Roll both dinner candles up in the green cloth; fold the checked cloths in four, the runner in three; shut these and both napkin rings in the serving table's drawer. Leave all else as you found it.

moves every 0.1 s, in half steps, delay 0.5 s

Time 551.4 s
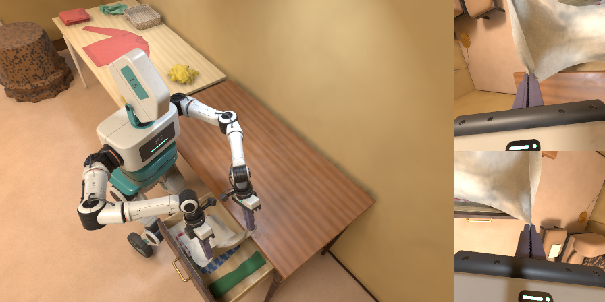C550 R489778359525591467555459427002e398719370 L531785390521591464445542573002e508732489

R478502534506500505500 L477500532509502506500
R478502531506500505500 L478500531508500504500e505488514
R479502528506500505500 L480502530506500505500e505488514
R480502527508500504500 L480504527506500505500
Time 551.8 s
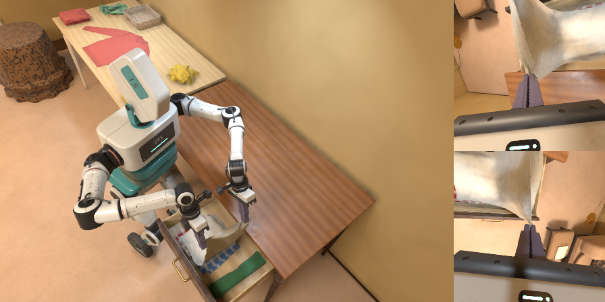C550 R483778367522593472556464425002e396718369 L525785398517593468444536575002e512730495

R482506526508500504500 L482508526506500505500
R482510523506500505500 L482510523506500505500
R484518522506500505500 L484518522506500505500
R486524521505500504500 L486524521505500504500
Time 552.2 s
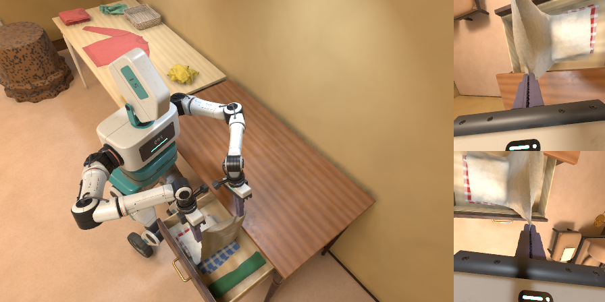C550 R479778375518595476557470423002e395718369 L520785406514595473443530576002e513728498

R486530521505500504500 L486528521505500504500
R484530522505500504500 L483530520506500505500
R482528523505500504500 L481530522506500505500
R482528523505500504500e496502498 L482528523505500504500
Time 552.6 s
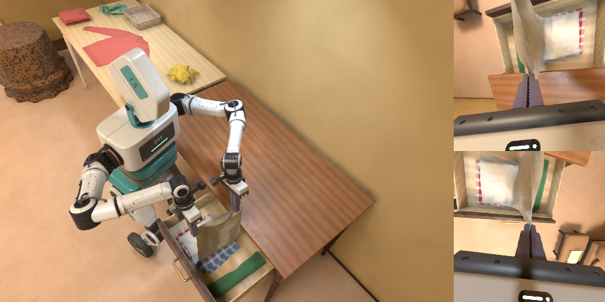C550 R474779380515597481558476422002e394718369 L516787411510597477442524578002e515728501

R482528526 L482526526504500502500
R482528526502500503500 L480528527504500502500
R481530524505500504500 L480530527505500504500
R479530526505500504500 L482532526505500504500
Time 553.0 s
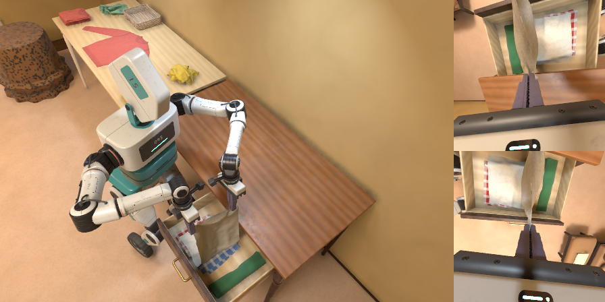C550 R471785385512598485558481421002e393720368 L513793416507598481441519578002e516730503

R479530528505500504500 L479532526504500505500
R480530530 L479532528502500503500
R479534528504500502500 L480532530504500502500
R479534528505500504500 L479534528505500504500
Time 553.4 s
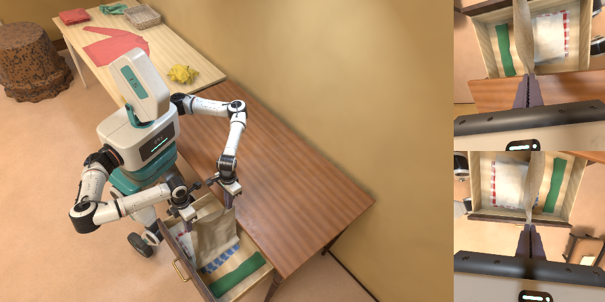C550 R467791390510599487559484421002e393721367 L509799421505599484441516579002e518732506

R479534528 L479534528505500504500
R478536531502500503500 L477536530505502504500
R477536532505500504500 L475536531
R477538532 L477538532502500503500
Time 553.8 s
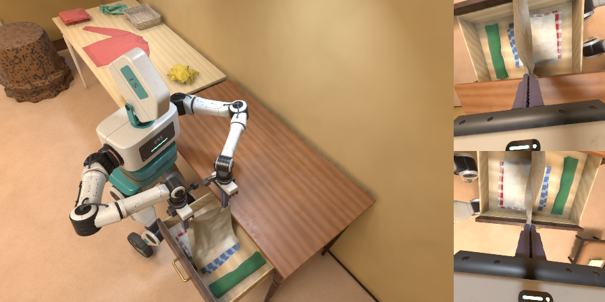C550 R463798396508599490559488420002e392724366 L504806427503599487440512579002e520735509

R475538531504500502500 L475538534505500504500
R477536530504500502500e508508501 L475536531505500504500
R487524520 L486522518
R496506508 L496508508
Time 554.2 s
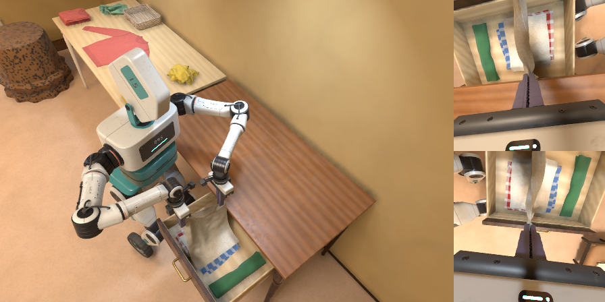C550 R458806403505600493559491420002e393727365 L499813433501600490441508580002e521738511

hold
hold
hold
hold
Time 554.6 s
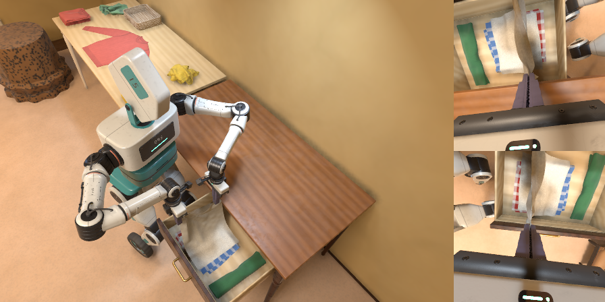C550 R453814409504600496559495420002e394729365 L494821440499600493440505580002e522742514

hold
hold
hold
hold
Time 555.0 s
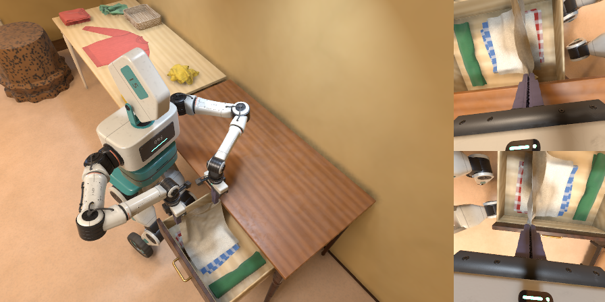C550 R452815410504600496559495420002e395729365 L494822441498600493440505580002e522742515

R486512515501500502500 L486512515
R474524529502500503500 L474524532503500500500
R474528532504498505500 L475530534506500501500
R479528526 L479528526507500502500
R485528516502500503500 L485528516e499504496
R490528510505500504500 L490528510506500501500e498506491
R500528500 L500528500506500501500
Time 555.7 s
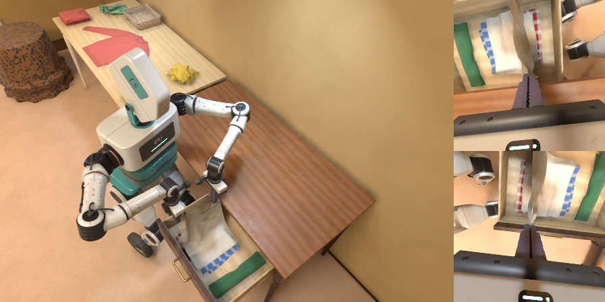C550 R450817413503600497559496420002e395730365 L492824443498600493440505580002e523743515

R508528491504500499500 L506530491507500500500
R514528482504500499500 L514528482506500498500
R516528475504500499500 L518528477505500496500
R521530474504500499500 L521528474503500498500
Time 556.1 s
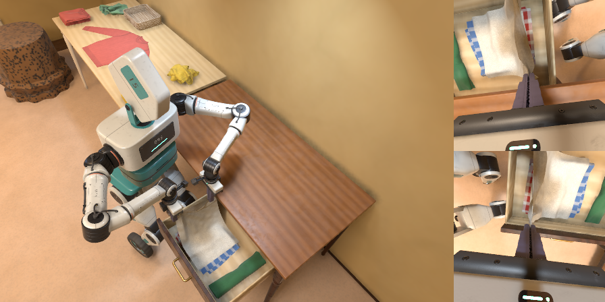C550 R446823417500600499560499420002e397733365 L488830448498600497440501580002e523745516

R521530474504500499500 L520530473503500498500
R519530476 L518530474
R519528476 L519528476
R519530476e508510501 L518528477500500500500
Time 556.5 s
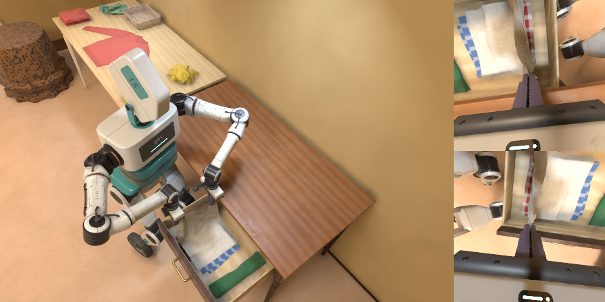C550 R448829415500600502560502420002e397737364 L489837446498600502440498580002e522748511

R519530476500500497500e506508501 L518528477
R518532474 L518530477
R520532473 L519530476500500497500
R520532473 L519530476
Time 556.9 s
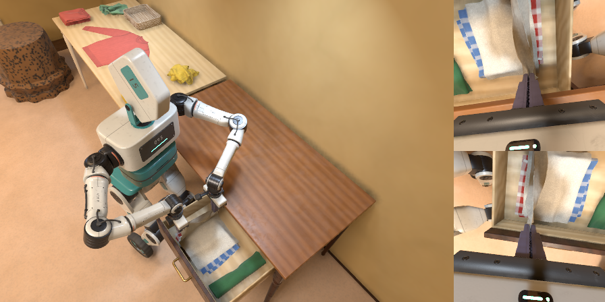C550 R452836409500600505560504420002e396741363 L494843440499600504440497580002e519752505

R521530474 L521528474
R521532474 L521528474
R521532472 L518530474
R523532470 L520530473
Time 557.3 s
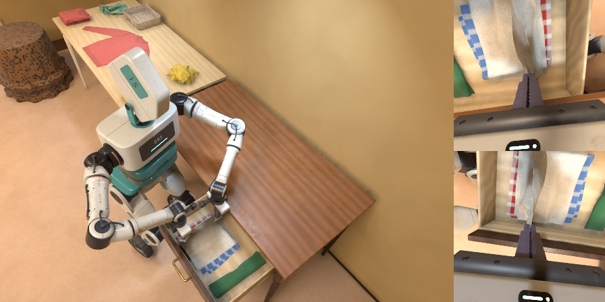C550 R457842404501600505560504420002e398744364 L498849435499600504440496580002e517756501

R523532470500500497500 L520530473
R523534470 L522528473
R521532472 L519526476
R514518482 L511516484
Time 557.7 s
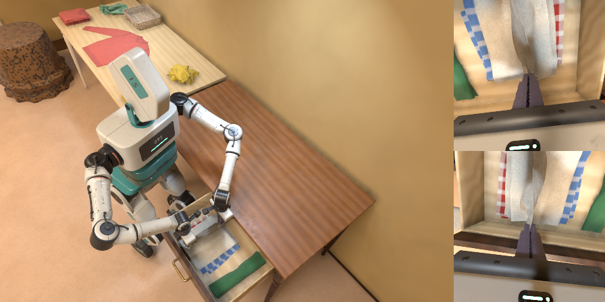C550 R461850398501600505560504420002e400748364 L502856430500600505440496580002e514760496

L504506495
L502500499500500497500
R500500500
hold
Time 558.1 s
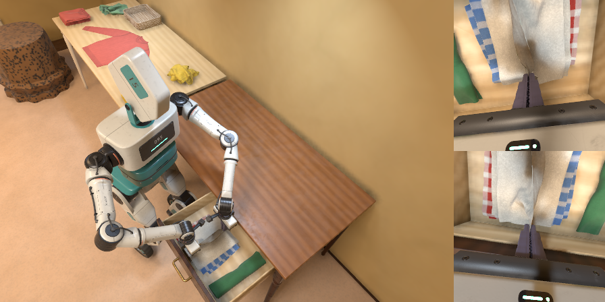C550 R466857391502600506560504420002e403753365 L507862424500600505440496580002e509765491

hold
hold
R505508494 L505502496
R511518484 L508504491
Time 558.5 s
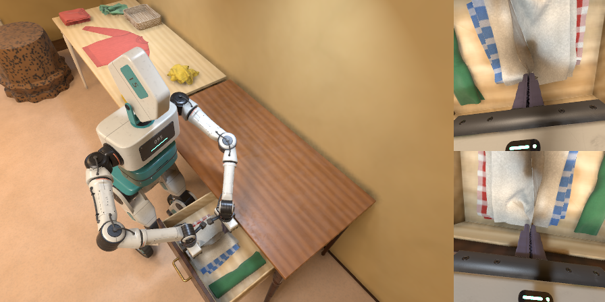C550 R467858390502600505560503420002e404754366 L507864422501600505440497580002e507767488

R514520482502502499500 L509504488
R514520482500502497500 L509504488
R514520482 L509504488500500497500
R514520482499500498500 L509506488
R513520480500500497500 L510506490
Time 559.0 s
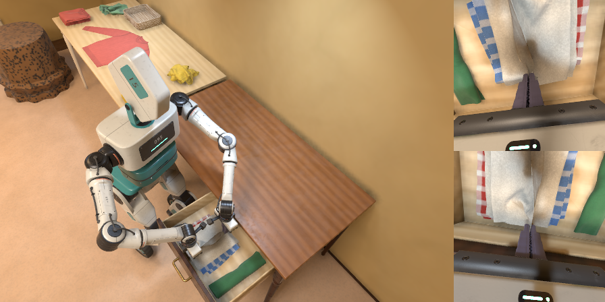C550 R468859389502600505560503420002e404755366 L508864422501600505440497580002e507767488

R512518483 L508504491499500498500
R507512490499500498500 L505502494
L503500498
hold
